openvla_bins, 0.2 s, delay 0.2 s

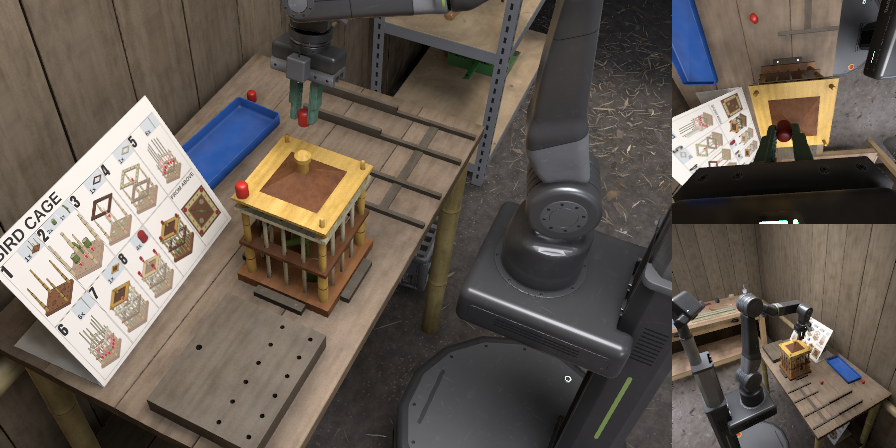R -52 -182 1227, -10 79 61, 89 34 -30, 20. Base. Camera 1081, 0 -67 -75

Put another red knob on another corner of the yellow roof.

136 155 103 128 128 128 0 128 128 128
